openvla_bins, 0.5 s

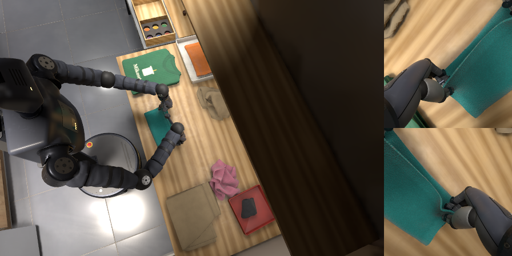R -122 76 1379, -54 54 64, 64 -23 73, 0, tips 16 43 124, 23 57 127, 4 51 124, -13 53 122, -28 54 110. L -199 -119 1434, -61 34 71, -77 -6 -63, 0, tips 14 -41 124, 22 -55 127, 4 -56 126, -13 -53 122, -28 -54 110. Base. Camera 2136, 7 -31 -95

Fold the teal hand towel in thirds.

128 128 128 128 128 128 26 127 125 128 128 131 128 128 130 128 128 132 128 128 131 128 128 128 128 128 128 128 28 128 131 129 128 127 127 128 125 128 128 126 127 128 125 127 128 128 128
